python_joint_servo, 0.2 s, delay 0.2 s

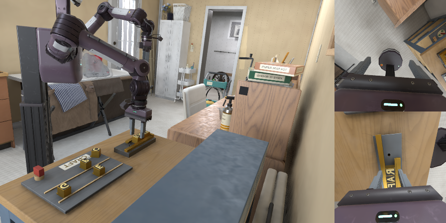R joints -34 111 12 102 -64 13 67, 412 -463 62, -1 0 -100, -72 69 0, 44. L joints 142 6 -126 80 -74 55 155, 510 46 330, 0 0 -100, 0 -100 0, 110. Torso joints 721. Base. Camera 288 -1376 456, 25 92 -29, 97 -24 9
right.servo_j([-0.590, 1.943, 0.216, 1.774, -1.116, 0.220, 1.166])
right.gripper.move(0.044)
left.servo_j([2.475, 0.101, -2.195, 1.392, -1.297, 0.964, 2.701])
left.gripper.move(0.110)
torso.move(0.721)
base.move(0.000, 0.000, 0.000)

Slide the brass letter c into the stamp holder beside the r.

right.servo_j([-0.262, 1.863, -0.011, 1.826, -1.229, 0.203, 1.009])
left.servo_j([2.476, 0.100, -2.195, 1.392, -1.298, 0.965, 2.701])
